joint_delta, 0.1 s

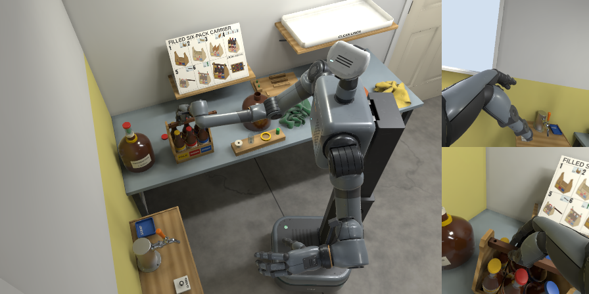R joints 34 11 -11 63 -21 -69 96, 735 -301 241, 38 10 -92, 37 -93 5, 8, tips 17 34 123, 25 59 124, 6 59 125, -14 42 57. L joints -11 19 79 141 82 -87 32, 312 513 554, 70 -46 -55, -69 -64 -34, 96, tips 17 13 122, 29 -106 123, 6 -107 125, -18 -107 121. Torso joints 855. Base. Camera 385 951 1565, 8 -63 -77, -100 -5 -6

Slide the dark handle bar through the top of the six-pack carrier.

R517515473481523500519492t503525489i499488495m500487494r500499500 L500501500501500500501500 B500500500
